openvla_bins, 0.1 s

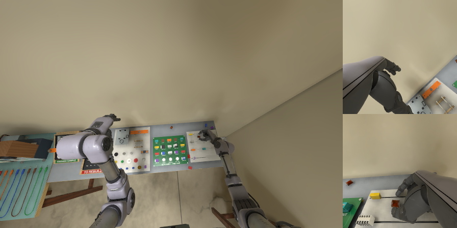R 231 178 906, -64 31 70, 18 -83 53, 15, tips 15 26 124, 22 67 125, 5 44 75, -11 40 66, -27 38 59. L -290 81 579, -7 38 92, -5 92 -38, 96, tips 15 12 123, 26 -105 124, 5 -106 125, -16 -106 122, -40 -102 103. Base. Head -6 64. Camera 930, 0 -43 -90

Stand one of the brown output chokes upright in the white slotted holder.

128 129 130 128 128 128 40 128 128 128 128 128 128 128 128 128 128 128 128 128 128 128 128 128 128 128 128 128 255 128 128 128 128 128 128 128 128 128 128 128 128 128 128 128 128 128 128 128 128
